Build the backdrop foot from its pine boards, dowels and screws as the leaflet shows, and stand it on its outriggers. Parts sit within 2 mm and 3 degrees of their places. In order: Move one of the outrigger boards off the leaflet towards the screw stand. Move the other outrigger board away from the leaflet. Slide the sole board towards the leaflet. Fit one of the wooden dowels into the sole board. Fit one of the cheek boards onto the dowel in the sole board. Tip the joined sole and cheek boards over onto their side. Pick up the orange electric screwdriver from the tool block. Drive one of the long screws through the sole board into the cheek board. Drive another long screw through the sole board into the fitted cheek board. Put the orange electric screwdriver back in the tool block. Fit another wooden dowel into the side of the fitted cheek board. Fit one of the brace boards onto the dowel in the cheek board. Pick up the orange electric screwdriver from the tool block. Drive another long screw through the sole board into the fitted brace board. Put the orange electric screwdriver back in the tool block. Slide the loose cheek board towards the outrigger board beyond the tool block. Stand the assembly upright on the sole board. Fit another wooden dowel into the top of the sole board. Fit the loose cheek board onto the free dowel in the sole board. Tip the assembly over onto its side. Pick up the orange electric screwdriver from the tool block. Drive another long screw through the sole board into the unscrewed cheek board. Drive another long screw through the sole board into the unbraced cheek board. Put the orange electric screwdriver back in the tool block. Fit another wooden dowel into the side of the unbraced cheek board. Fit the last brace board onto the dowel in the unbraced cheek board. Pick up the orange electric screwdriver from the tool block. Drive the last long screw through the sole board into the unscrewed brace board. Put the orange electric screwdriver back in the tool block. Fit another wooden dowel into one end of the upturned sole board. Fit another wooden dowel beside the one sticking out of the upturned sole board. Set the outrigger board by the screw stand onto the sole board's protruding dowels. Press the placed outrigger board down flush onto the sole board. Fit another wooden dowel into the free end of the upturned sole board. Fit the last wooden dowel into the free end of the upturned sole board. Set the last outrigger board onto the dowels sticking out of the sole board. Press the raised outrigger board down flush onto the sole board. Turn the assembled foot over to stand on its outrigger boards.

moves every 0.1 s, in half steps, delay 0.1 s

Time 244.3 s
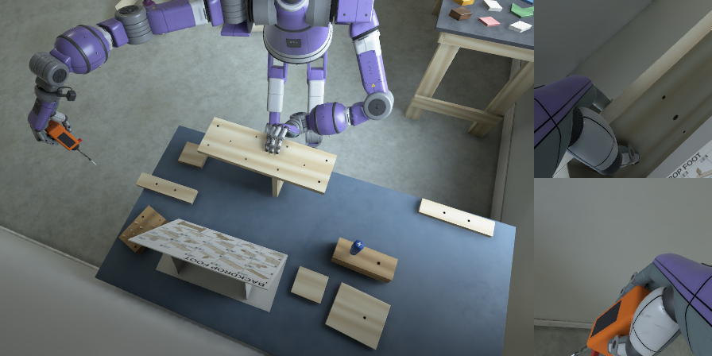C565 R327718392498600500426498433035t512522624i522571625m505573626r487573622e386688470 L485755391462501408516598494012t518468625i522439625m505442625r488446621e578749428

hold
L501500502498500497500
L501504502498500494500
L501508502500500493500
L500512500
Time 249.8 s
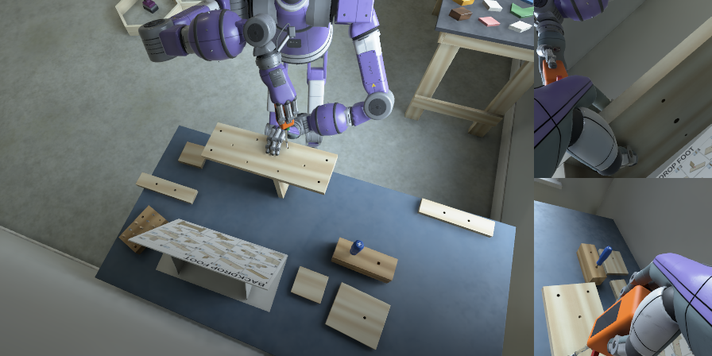C565 R500702393500600497538497408035t512522624i522571625m505573626r487573622e418671433 L486758391462503408521598494012t515468625i522440625m503442625r489444622e578750429

hold
hold
R497494502499500498500
R491490505499500496500
R485490504500500493500
R485492504500500493500
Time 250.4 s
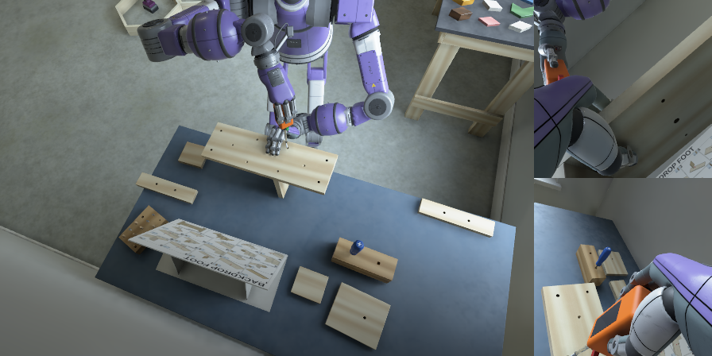C565 R499702394502600497538496408035t512522624i522571625m505573626r487573622e416672434 L486758391462503408521598494012t515468625i522440625m503442625r489444622e578750429

R490498503500500493500
R495502504
hold
hold
hold
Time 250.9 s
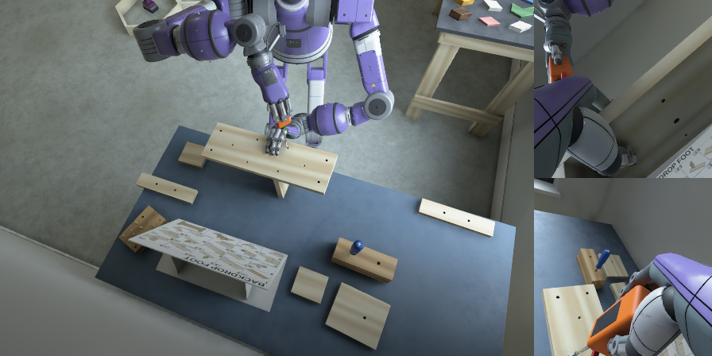C565 R496702394507600497538494408035t512522624i522571625m505573626r487573622e412674436 L486758391462503408521598494012t515468625i522440625m503442625r489444622e578750429

hold
R501500502
hold
R503504500 Lt503447466i498530485r500509496
R503506500
R501508502
R500506503 Lt503447465i499531484r501510495
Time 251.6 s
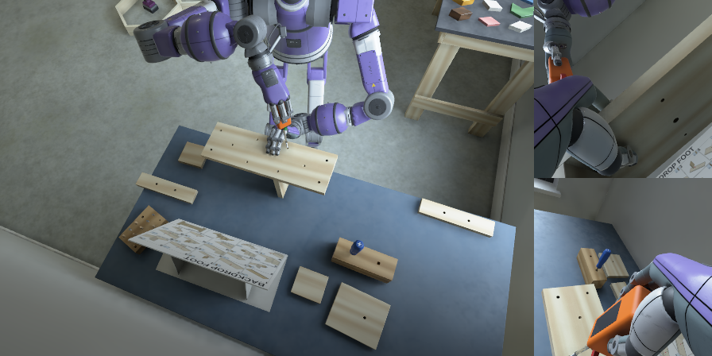C565 R497703394507600497538494408035t512522624i522571625m505573626r487573622e412675436 L486758391462503408521598494012t515468625i520439625m503442625r488445622e578750429

R501504502
R501502502
hold
hold
hold
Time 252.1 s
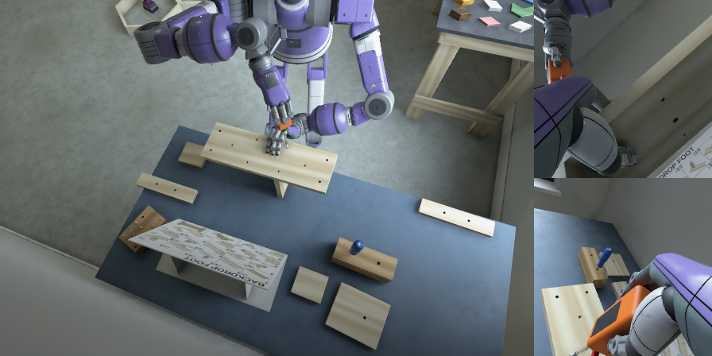C565 R497704394507600497538494408035t512522624i522571625m505573626r487573622e412675435 L486758391462503408521598494012t515468625i521439625m503442625r487445621e578750429

R500500500
R500506500
R501512502
R501514502
R501516502
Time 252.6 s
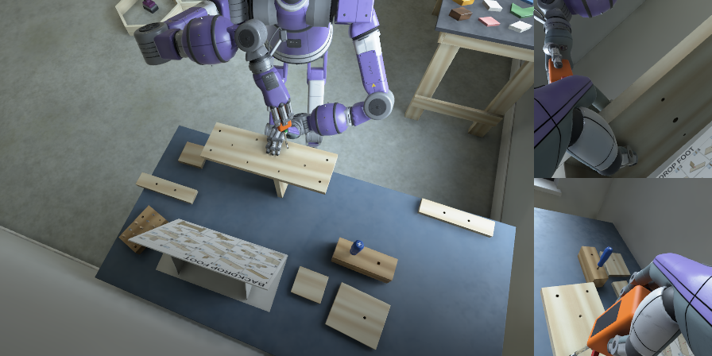C565 R497707394507600497538494408035t512522624i522571625m505573626r487573622e412677435 L486758391462503408521598494012t515468625i521439625m503442625r487445621e578750429

R503516500
R503516500
R503516500501500502500
R501516502 Lm502512494r501508497
R501520502
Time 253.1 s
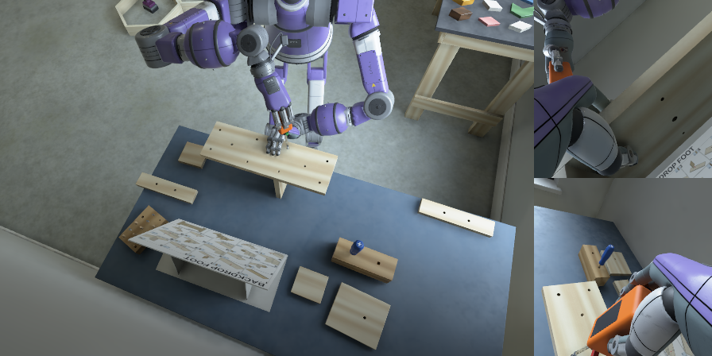C565 R498710394506600496538494407035t512522624i522571625m505573626r487573622e412678434 L486758391462503408521598494012t515468625i521439625m503442624r488446621e578750429

hold
R498520501
hold
R500522503r500496499
Rr500494499
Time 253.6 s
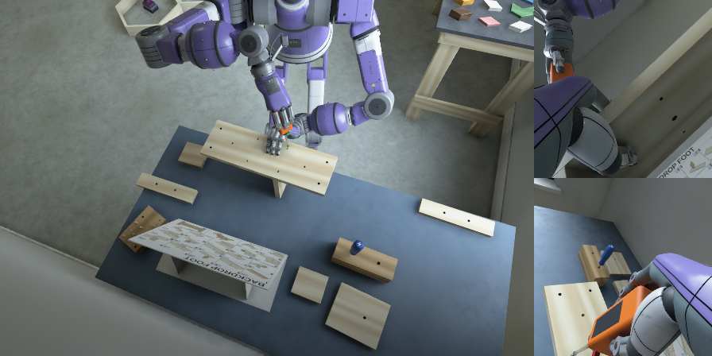C565 R498710394507600496538494408035t510522623i522571625m505574626r487574622e412678434 L486758391462503408521598494012t515468625i521439625m504442624r487446621e578750429

R500522500r501493498
Rr501492498
Rr501491497
R500522503r501490497
hold
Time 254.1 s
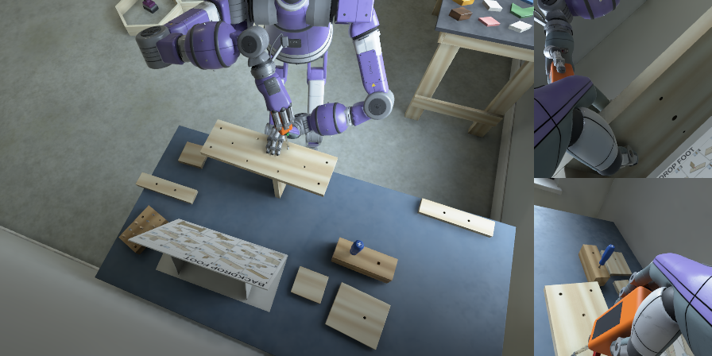C565 R498710394507600496538494408035t508522623i522570625m506573625r487572621e412679434 L486758391462503408521598494012t515468625i521439625m504442624r487446621e578750429

hold
R498522501
R498520501
R498518501
R498512501
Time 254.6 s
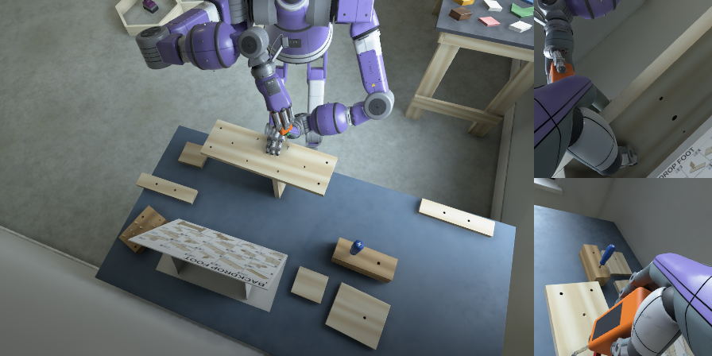C565 R498711394507600496538494408035t508521623i522569625m506573625r487572621e412679434 L486758391462503408521598494012t515468625i521439625m504442624r487446621e578750429

R498504501
R498500501
R498498501
hold
R500498500
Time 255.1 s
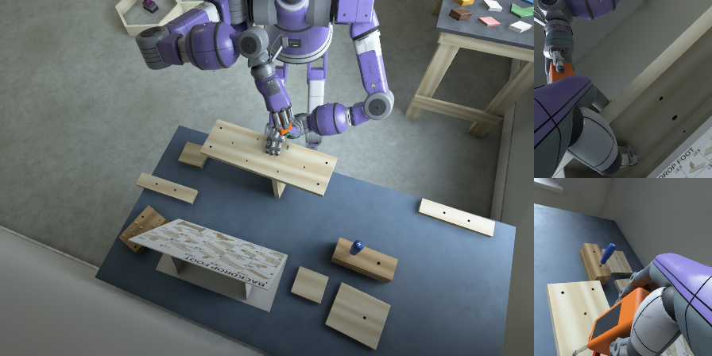C565 R498711394506600497538495408035t510521624i522569625m506572625r487571621e412679434 L485758391462503408521598494012t515468625i521439625m504442624r487446621e578750429

hold
hold
hold
R500502503
R501506502e500498500 Lt501447465m501511495r501507496
R501512502e498498501 L501496502499500498500
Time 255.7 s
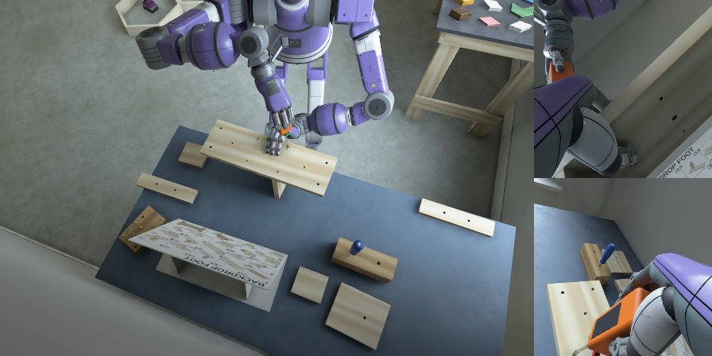C565 R498711394506600497538495408035t510521624i522569625m506572625r487571621e412679434 L486758391462503408521598494012t515468625i521439625m504442624r487446621e578750429

R501518502 L501496502499502498500
R500522503 Lr502509496
R500526500
R500528500
Lr501508496
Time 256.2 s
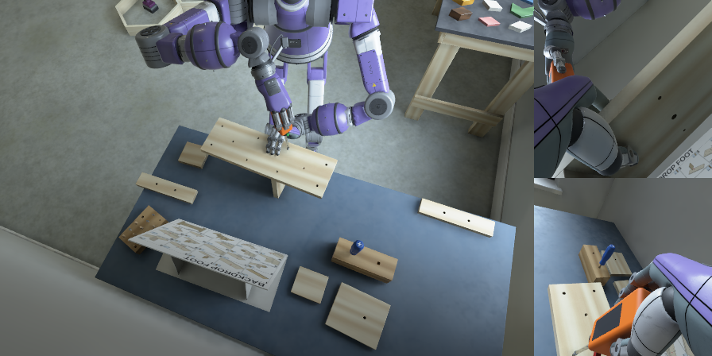C565 R498711394507600495538493408035t508520623i522568624m506572625r487571621e412678435 L486758391461502408521598494012t516468625i521439625m505442625r488446621e579749428

hold
R498528501
hold
R500528500
R501528502
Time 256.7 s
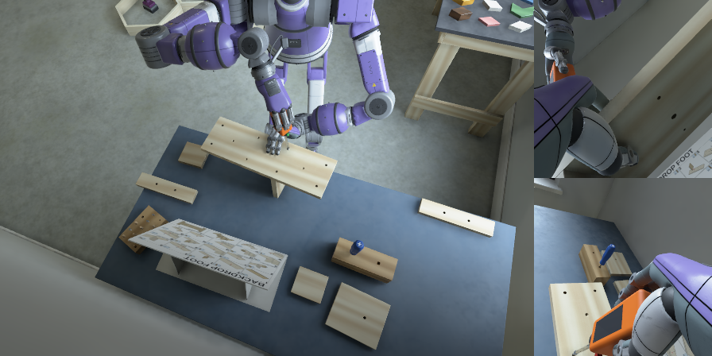C565 R498712394507600495538493408034t505520623i522567624m506572625r487571621e412679435 L486758391461502408521598494012t516468625i521439625m505442625r488446621e579750428

R501528502
R498528501
R498528501
hold
R501528502
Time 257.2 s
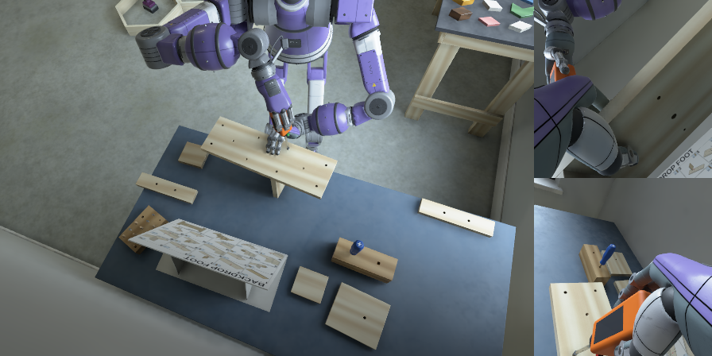C565 R498712394507600495538493408034t503520622i523566624m506572625r487572621e412679434 L486758391461502408521598494012t516468625i521439625m505442625r488446621e579750428

R500528500
R498528501
R498528501
hold
R500528503
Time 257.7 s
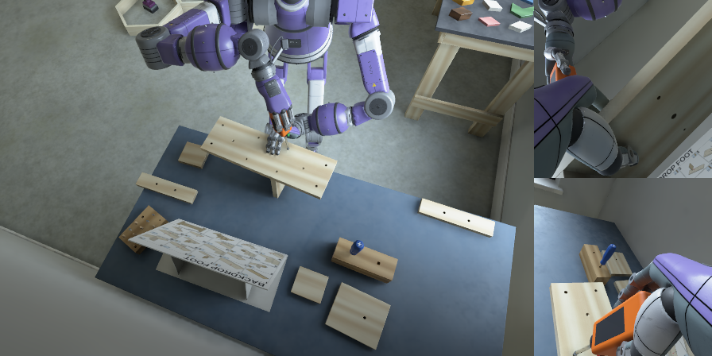C565 R498713394507600495539493408033t501520622i523565623m506572625r487571621e412679434 L486758391461502408521598494012t516468625i521439625m505442625r488446621e579750428

hold
hold
hold
hold
R500526500
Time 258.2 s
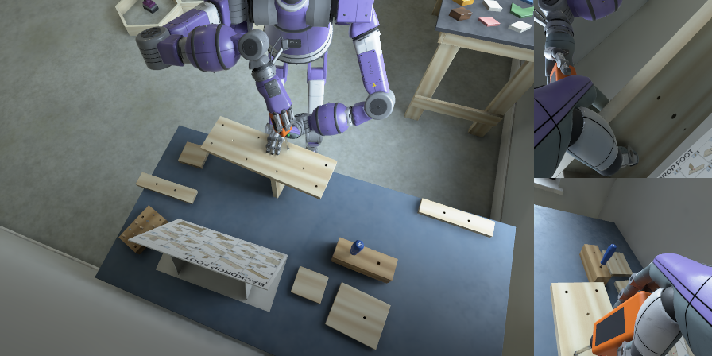C565 R498713394507600495539493408033t500520622i523565623m507572625r487571620e412680434 L486758391460502408521598494012t516468625i521439625m505442625r488446621e579750428

R500528500 Lr500507497
R498530501
R498532501
R500532503
R500532503
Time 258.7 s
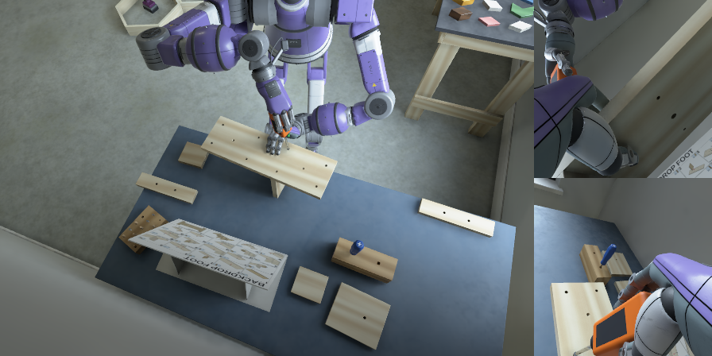C565 R498714394507600494539492408031t495521621i523563623m507572624r487571620e412680434 L486758392460502408521598494012t516468625i521440625m505442625r487446621e579750429

Rr500501501
R497532502r500502502
hold
Rr501499501
R496532501r501497500
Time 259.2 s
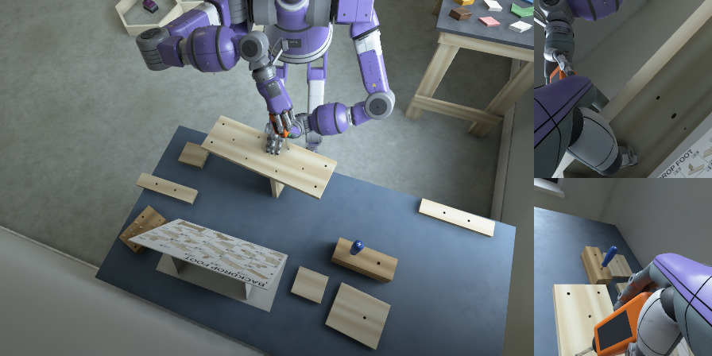C565 R499714394508599494540491409030t492523620i523563623m508573624r487574622e411681434 L486758392460502408521598494012t516468625i521440625m505442625r487446621e579750429

Rr502496499
hold
hold
R494526502r499498498
R494516502r498496497
R494498502r498495496
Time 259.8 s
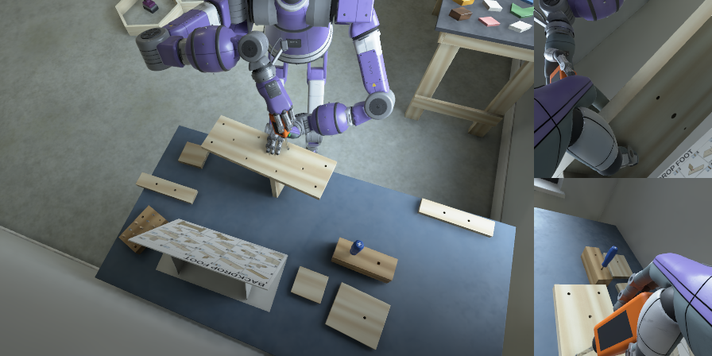C565 R498714394508600494540492409030t493523620i523563623m508573624r487573621e411681435 L486758392460502408521598494012t516468625i521440625m505442625r487446621e579750429

R494480502r499495497
R497462502t523551476i497473488r501496499
R497454502t515553475i497471487r503499502
R498460501 Lt501447465i499530485r502509496
R498474501e504484502
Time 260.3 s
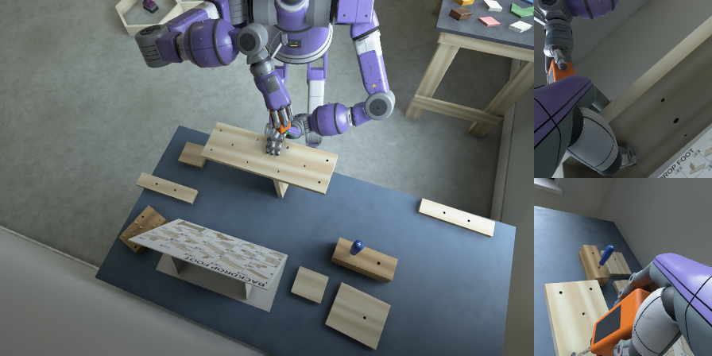C565 R497707394506600497538495408034t504520623i523567625m506572625r486569620e412677435 L486758391461502408521597494012t515468625i521440625m505442625r487445622e579750428

R498486501r501503501e501486504
Rr501504501
Rt517551476
hold
Rt519550477r501500500
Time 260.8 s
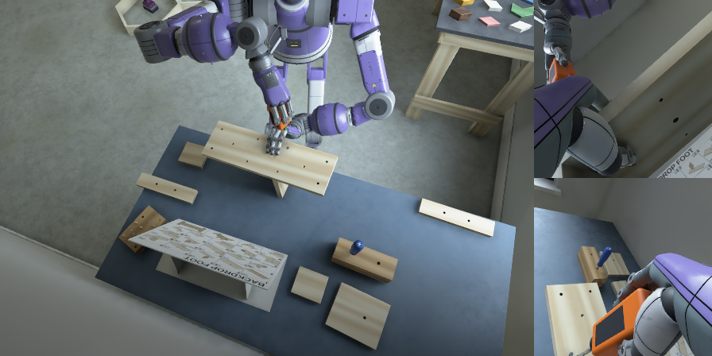C565 R497704394506600497538495407033t500522622i524566625m507574626r487574622e413674435 L486758391461503408521597494012t514468625i520440625m505441625r488444622e579749428

R496492498i496471487r501498500
R484484495
R466468488501502502500
R447450480502504503500r500499499
R433440476501504504500r501498499
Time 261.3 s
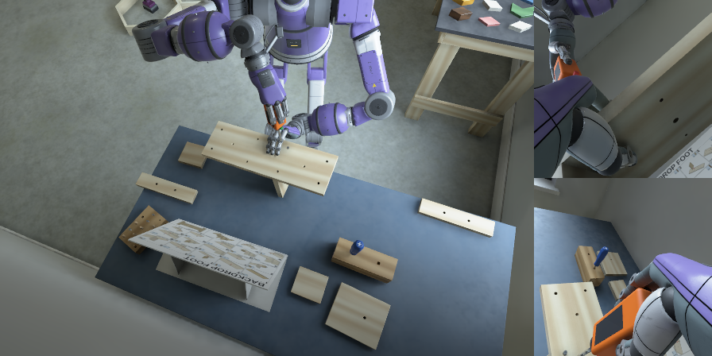C565 R491699392505600498537496407034t502522622i522568625m506573626r487572622e410673438 L486758391461503408521597494012t514468625i520440625m505441625r488444622e579749428

R429436474501504504500
R428434475502506503500r502498500
R428432475502506503500t516551476r503498500e487480523
R432436474501504504500i499469486r504498500e495478516
R432436474501504504500e501476512
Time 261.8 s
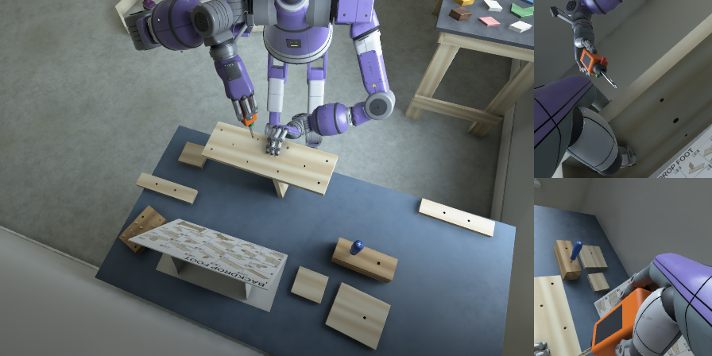C565 R472681385502600500533499405034t502521622i521568625m506573626r487572621e406668444 L486758391461503408521597494012t514468625i520440625m505441625r488444622e579749428

R441446480501504504500r500499500 Lt503447465r501510495
R459460486
R478478491500502503500r501498500
R492490496r503497500
R500496500r504497499
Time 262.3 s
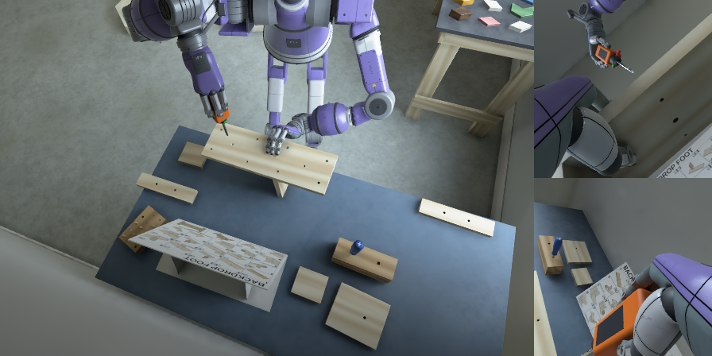C565 R460671380500600500530500405034t501522622i519568625m505573626r486572621e407665445 L486758391461503408521597494012t514468625i520440625m505441625r488445621e579749429

Rr505496499
hold
hold
Rr500499500
R502498503
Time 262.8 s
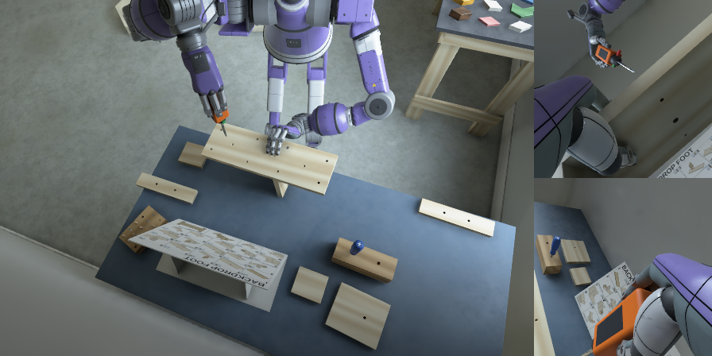C565 R460671380500600500530500405034t501521622i519568625m506573626r487573621e407665445 L486758391461503408521597494012t514468625i520440625m505441625r488445621e579749429

Rr501498500
Rr503497500
Rr504496500
Rr505496499
hold
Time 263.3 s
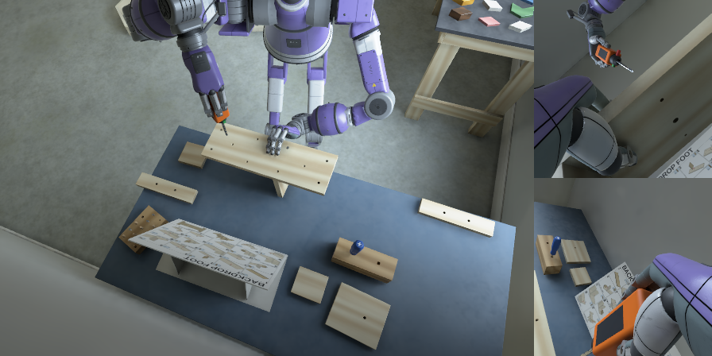C565 R460671380500600500530500405034t501521622i519568625m505573626r486572622e407665445 L486758391461503408521597494012t514468625i520440625m505441625r488445621e579749429

L499490498502500499500
L497482492508500497500
L491470479520498493500
L487464467530496487500e511472479
L485464461538498484500e509464473
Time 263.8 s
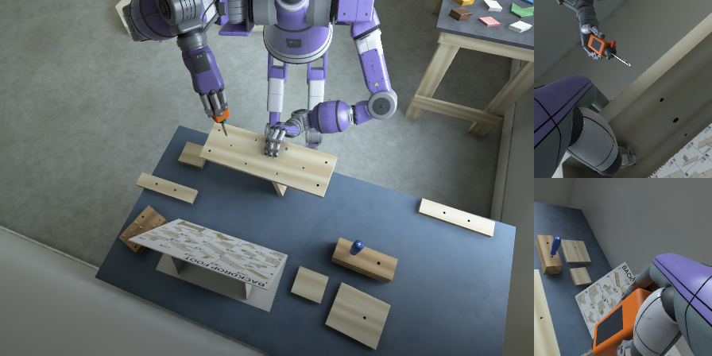C565 R460671380500600500530500405034t501521622i519568625m506573626r487573621e407665445 L484753386463519409527596509012t514468625i520440625m505442625r488445621e581745426

L484472462542498483500e505466474
L485480464545498483500e499466473
L486488468545498483500e492464470
L487492470544498481500e488460469
L488496471542498483500e483458468
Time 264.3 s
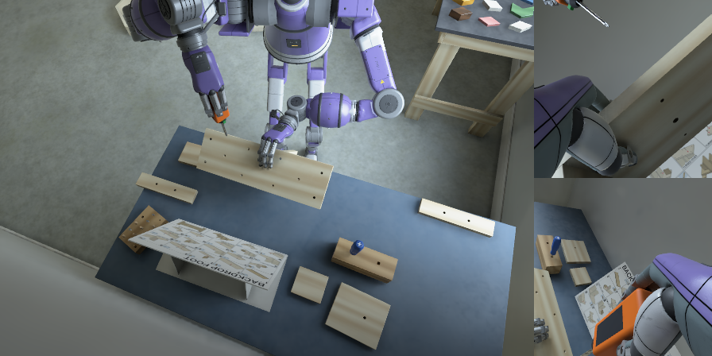C565 R460671380500600500530500405034t501521622i519568625m506573626r487573621e407665445 L480752377472560425542578547012t514468625i520439625m505441625r488445621e580736418

L488504474542498483500e480458470
L489512476545498483500e477458470
L490518477545498483500e474460472
L491522479544498481500t504447465m500512494r501509496e472464476
L493524480545498483500e469464479
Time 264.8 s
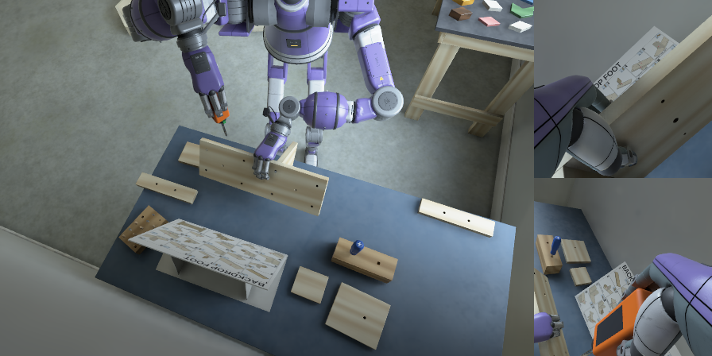C565 R460671380500600500530500405034t501521622i519568625m506573626r487573621e407665445 L477757371484587453550548572012t514468625i520439625m505441625r488444621e575727412

L492530483545496483500e465470481
L493536485544496481500e461478485
L496538488541498484500e461484489
L497530492531498488500e468488492
L498516494520500493500e478492494
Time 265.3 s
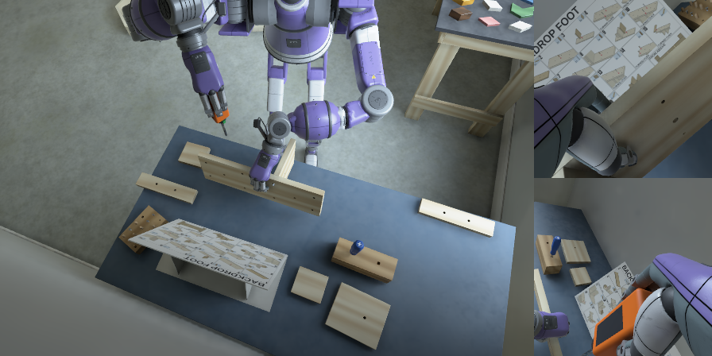C565 R460671380500600500530500405034t501521622i519568625m506573626r487573621e407665445 L476769368501600494552505585012t514468625i520439625m504441625r487444621e563720407

L499504498509500495500e489496499
L500498500
hold
hold
hold
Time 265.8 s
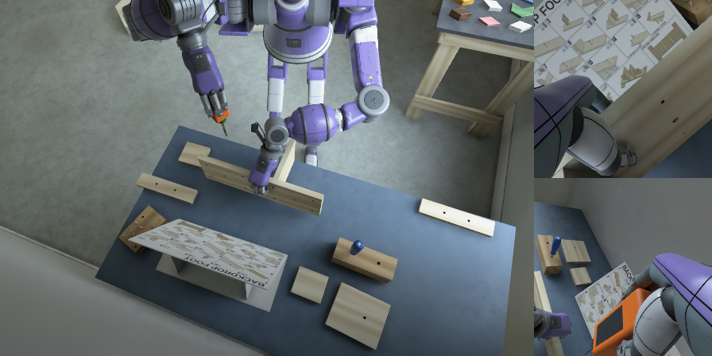C565 R460671380500600500530500405034t501521622i519568625m506573626r487573621e407665445 L476770368502600498552501585012t514467625i520439625m504441625r487444621e562720407

L501494502502500499500
L501496502
L500502500504500499500
L500510500506498498500
L499520498508498497500
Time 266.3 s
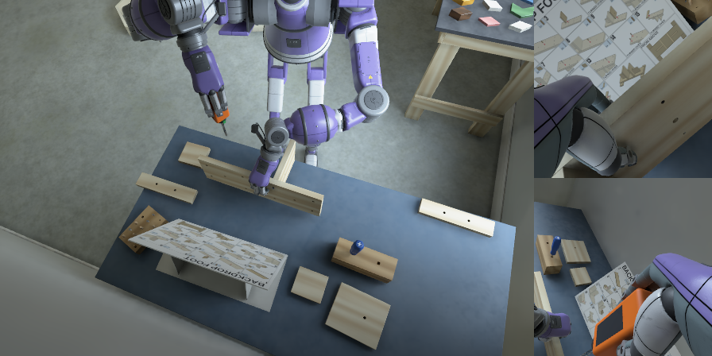C565 R460671380500600500530500405034t501521622i519568625m506573626r487573621e407665445 L476772368503600500552499585012t514467625i520439625m504441625r487444621e561721407

L497528500508498497500
L500526500506500498500
L500520500504500499500
L500510500
L500502500
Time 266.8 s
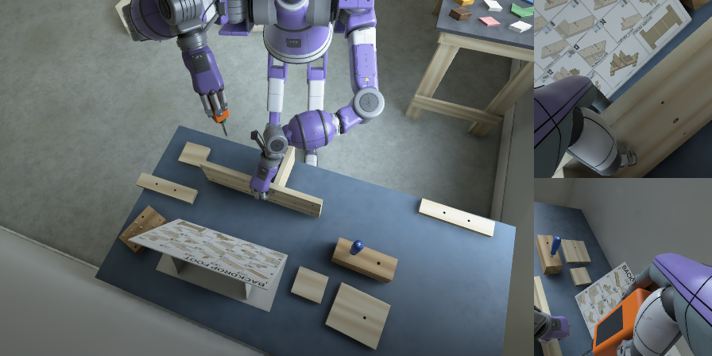C565 R460671380500600500530500405034t501521622i519568625m506573626r487573621e407665445 L476779368504600505551494586012t514467625i520439625m504441625r487444621e559724408

hold
hold
hold
L501500502t501462481i500521491m500508496r501506497
Lt500490497i500505498m500502499r500502499e500494497
Lt500501500i499499500m500499500r500499500
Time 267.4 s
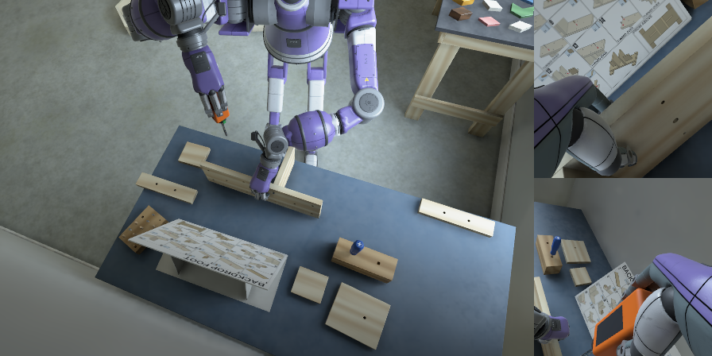C565 R460671380500600500530500405034t501521622i519568625m506573626r487573621e407665445 L476780367504600504551495586013t514468625i521439626m504441625r487444621e559724408

Lt499501500i499499500m500499500r500498500
Lt499501499i500498500m500498500r500498500
Lt500501499i500498500m500498500r500498500
L500500503500500500500t500507499i500494499m500493500r500492500
R500498500 Lt501510500i500489500m500488500r500488500
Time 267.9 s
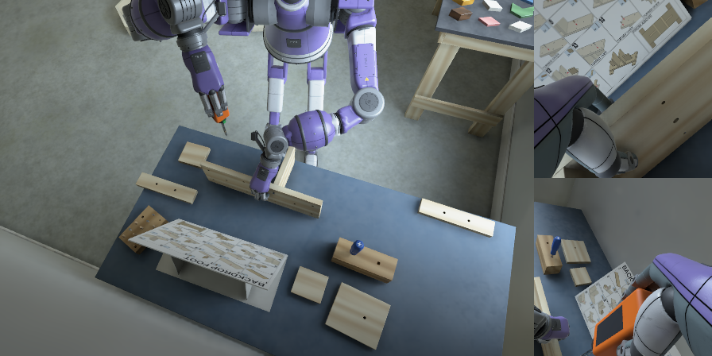C565 R460671381500600500530500405034t501521622i519568625m506573626r487573621e407665445 L476780368504600505551494586019t514471624i520436626m504438625r487441622e559723408

L500500500t501512500i500486500m500486500r500485500
Lt501507500i501492500m500491500r500489500
Li501498500
hold
Li500501500
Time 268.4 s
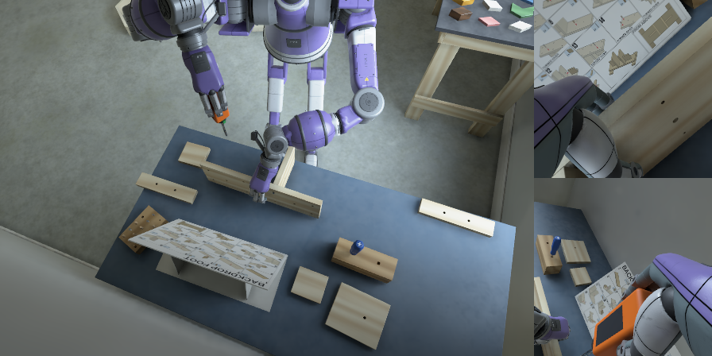C565 R460671380500600500530500405034t501521622i519568625m506573626r487573621e407665445 L476780368504600505551494586044t515483624i521423625m504423625r487424622e559724408

hold
L500498500
L500488500
L500472500
L499452498
L498436497
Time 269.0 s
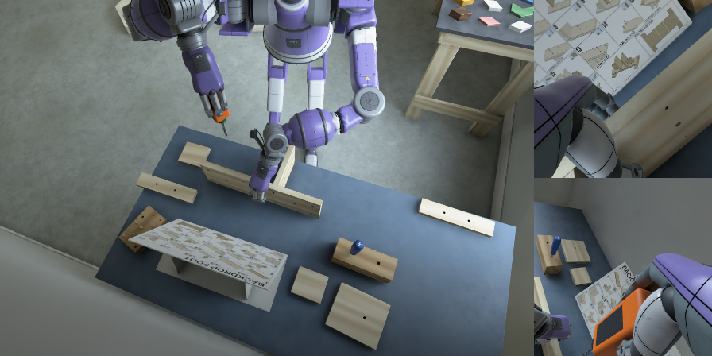C565 R460671380500600500530500405034t501521622i519568625m506573626r487573621e407665445 L476774368504600504551494586044t515483624i521424625m504423625r487424622e560721407

L498430497e500462487
L498434497e499462488
L499452498e498474494
L499470498
L500486500
